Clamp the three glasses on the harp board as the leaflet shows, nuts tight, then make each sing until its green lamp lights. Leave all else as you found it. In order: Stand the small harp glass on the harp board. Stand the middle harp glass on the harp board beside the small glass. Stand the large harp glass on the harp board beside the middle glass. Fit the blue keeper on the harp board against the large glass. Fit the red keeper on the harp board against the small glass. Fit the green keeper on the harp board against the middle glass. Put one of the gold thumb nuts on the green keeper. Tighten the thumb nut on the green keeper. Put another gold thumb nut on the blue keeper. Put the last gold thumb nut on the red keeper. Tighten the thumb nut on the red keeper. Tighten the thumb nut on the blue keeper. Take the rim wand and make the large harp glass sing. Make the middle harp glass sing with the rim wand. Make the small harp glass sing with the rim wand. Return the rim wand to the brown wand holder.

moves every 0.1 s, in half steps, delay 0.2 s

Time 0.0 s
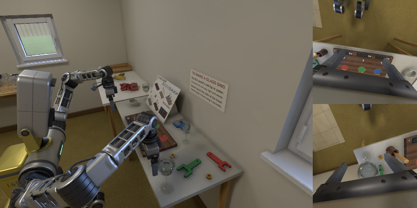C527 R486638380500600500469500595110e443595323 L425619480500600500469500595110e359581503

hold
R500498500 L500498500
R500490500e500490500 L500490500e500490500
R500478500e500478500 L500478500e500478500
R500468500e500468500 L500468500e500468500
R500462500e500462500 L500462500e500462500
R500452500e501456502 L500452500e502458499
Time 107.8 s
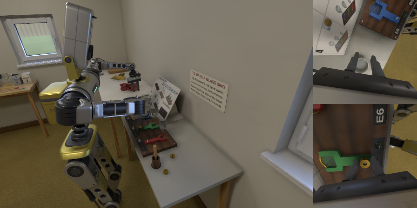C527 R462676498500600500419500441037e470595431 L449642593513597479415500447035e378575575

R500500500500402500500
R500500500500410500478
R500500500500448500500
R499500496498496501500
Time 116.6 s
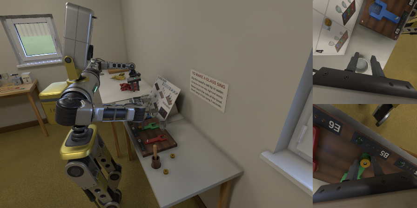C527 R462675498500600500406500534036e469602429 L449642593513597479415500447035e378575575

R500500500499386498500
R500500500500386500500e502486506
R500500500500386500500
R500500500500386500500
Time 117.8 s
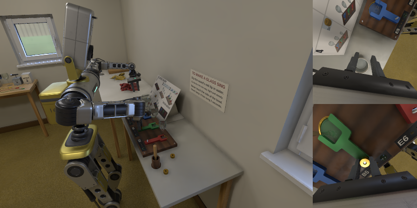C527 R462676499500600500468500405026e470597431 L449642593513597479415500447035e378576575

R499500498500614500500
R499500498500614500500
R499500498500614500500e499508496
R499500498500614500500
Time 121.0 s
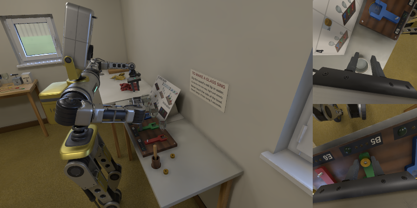C527 R462676498500600500462500593036e469604428 L449642593513597479415500447035e378575575

R500498500500386500500
R500500500500388500500
R500500500499388498500
R500500500499386498500e502486506
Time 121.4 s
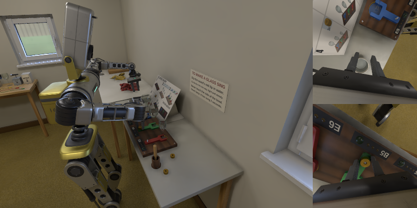C527 R462675499500600501406500534036e469601429 L449642593513597479415500447035e378575575

R500500500498386501500
R500500500498386501500
R500500500500386500500e501490504
R500500500500386500500
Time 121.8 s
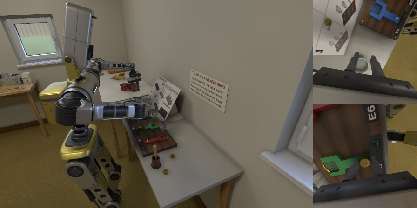C527 R462675499500600500411500454036e470599430 L449642593513597479415500447035e378575575

R500500500500386500500
R500500500500396500479
R500500500500438500500e502492499
R499500496500492500500
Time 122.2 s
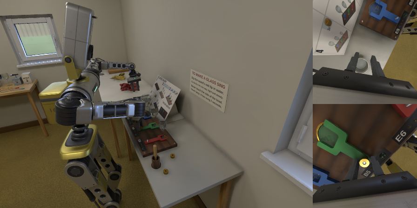C527 R462676499500600500474500403033e470597431 L449642593513597479415500447035e378575575

R499500496500550500500
R499500496500592500500
R499500498500612500500e499504498
R499500498500616500500
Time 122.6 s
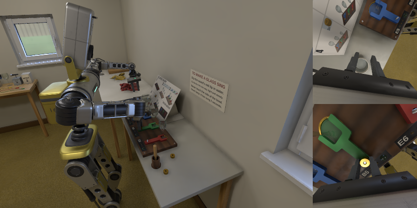C527 R462676499500600500468501405027e470597431 L449642593513597479415500447035e378575575

R499500498500616500500
R499500498500616500500e500508494
R499500498500616500500
R499500498500614500500
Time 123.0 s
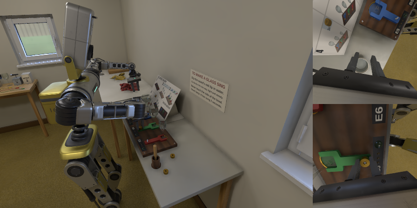C527 R462676499501600500409501460027e470598430 L449642593513597479415500447035e378575575

R499500498500614500500e498512494
R501500497501614502500
R501500497500614500500e499510492
R501500497500614500500
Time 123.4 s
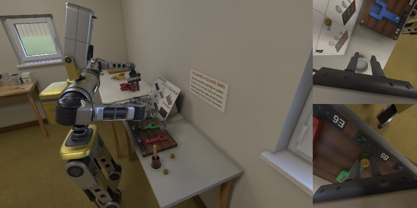C527 R462676499500600500409501541027e469601430 L449642593513597479415500447035e378575575

R501500497500616500500
R501500497500616500500e498510494
R501500497500614500500
R501500497500614500500
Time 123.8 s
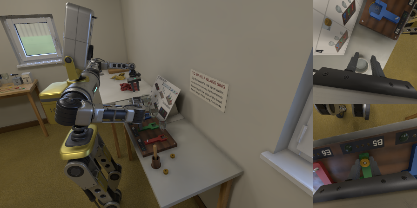C527 R462676499500600500469500595027e468604429 L449642593513597479415500447035e378575575

R501498497500614500500
R501498497500614500500e497514492
R501498497500614500500
R501498496500606500510
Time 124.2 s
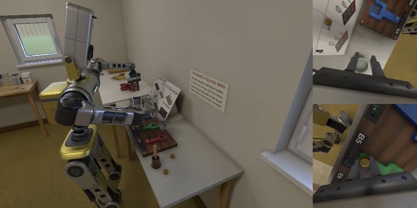C527 R462676499500600500550500587027e467607428 L449642593513597479415500447035e378575575

R501498496500562500509
R501498497500510500500
R500500500500452500500e505486502
R501502502500408500500
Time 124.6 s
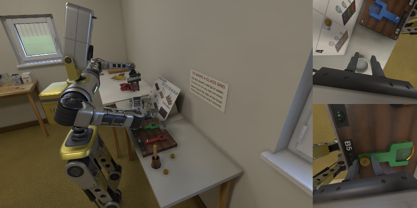C527 R462675498500600500589500545036e466610427 L449642593513597479415500447035e378576575

R501500502502388499500
R500500500500386500500
R500500500500386500500e508480504
R500500500500386500500
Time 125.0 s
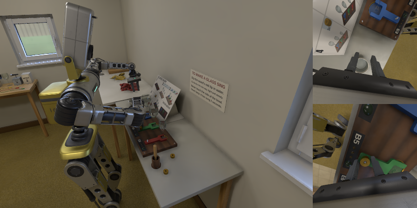C527 R462676499500600500543500590036e467607428 L449642593513597479415500447035e378575575

R500500500500386500500
R498500501500388500500e505484502
R500500500500388500500
R500498500500386500500
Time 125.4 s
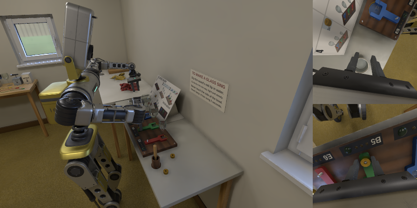C527 R462676498500600500462500593036e469604428 L449642593513597479415500447035e378575575

R500500500500386500500
R500500500500386500500e504482505
R500500500499386498500
R500500500499386498500
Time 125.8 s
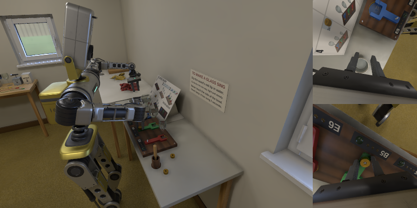C527 R462676498500600500406500534036e469601429 L449642593513597479415500447035e378575575

R500500500500386500500
R500500500498388501500
R500500500498388501500e500486506
R500500500500386500500
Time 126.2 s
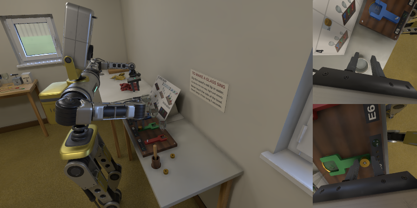C527 R462676499500600500412500453036e470599430 L449642593513597479415500447035e378575575

R500500500500386500500
R499500498500394500500
R500500500500432500500
R502500499500474500500
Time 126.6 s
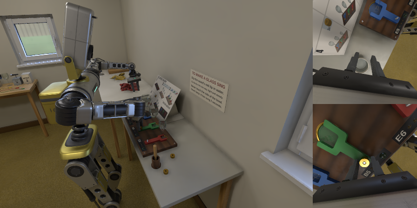C527 R462676498500600500474500403036e470597431 L449642593513597479415500447035e378575575

R500500500
hold
R500500500500502500479
R500500500500506500500
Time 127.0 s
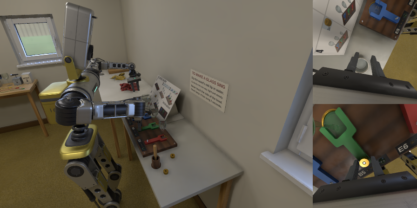C527 R462676498500600500495500400036e470597431 L449642593513597479415500447035e378575575

R499500496498518501500e501494502
R499500496500550500500
R499500498500582500500
R499500498500600500500
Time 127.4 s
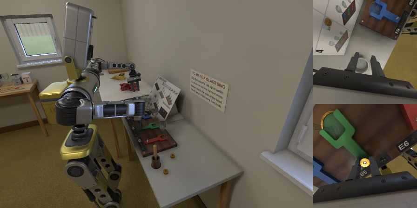C527 R462676499500600500485500401026e470596431 L449642593513597479415500447035e378575575

R499500498500604500500e499506498
R499500498500604500500
R499500498500604500500
R499500498500604500500e500506494
